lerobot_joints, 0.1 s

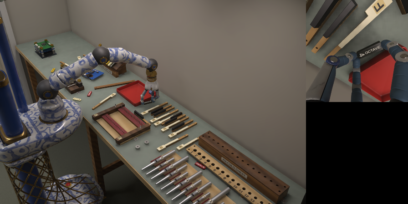R joints 19 58 11 63 -10 60 -117, 645 -137 46, 0 0 -100, -33 95 0, 39, tips 0 -9 147, 56 33 148, -8 3 147. Torso joints 579. Base. Camera -303 -1464 1153, 48 67 -57, 81 -59 -2
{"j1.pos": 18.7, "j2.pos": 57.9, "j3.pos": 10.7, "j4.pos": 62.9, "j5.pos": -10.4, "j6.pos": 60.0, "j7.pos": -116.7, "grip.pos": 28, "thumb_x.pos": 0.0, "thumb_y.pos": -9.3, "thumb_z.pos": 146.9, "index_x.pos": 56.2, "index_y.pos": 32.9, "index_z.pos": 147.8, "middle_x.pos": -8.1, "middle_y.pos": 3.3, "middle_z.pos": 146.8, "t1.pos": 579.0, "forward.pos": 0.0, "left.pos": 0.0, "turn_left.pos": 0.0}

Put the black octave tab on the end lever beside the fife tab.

{"j1.pos": 18.7, "j2.pos": 53.5, "j3.pos": 7.6, "j4.pos": 67.4, "j5.pos": -7.0, "j6.pos": 59.5, "j7.pos": -112.6, "grip.pos": 17, "thumb_x.pos": 0.0, "thumb_y.pos": -6.3, "thumb_z.pos": 144.9, "index_x.pos": 46.5, "index_y.pos": 27.1, "index_z.pos": 149.0, "middle_x.pos": -4.1, "middle_y.pos": 4.3, "middle_z.pos": 146.8, "t1.pos": 579.6, "forward.pos": 0.0, "left.pos": 0.2, "turn_left.pos": 0.0}
